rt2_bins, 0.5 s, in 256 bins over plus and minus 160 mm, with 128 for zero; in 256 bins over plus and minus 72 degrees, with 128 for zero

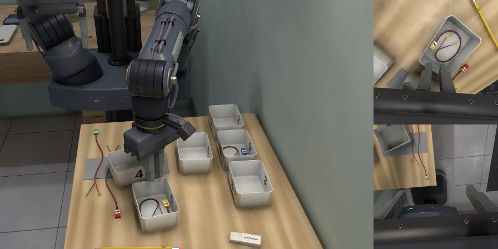R 436 -120 292, 0 0 -100, 0 -100 0, 110. L 666 74 87, 0 0 -100, 63 -78 0, 13. Camera 1345 49 659, -82 11 -55, 13 99 1

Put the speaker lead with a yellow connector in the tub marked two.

0 128 128 128 128 128 128 0 129 127 109 128 128 123 225
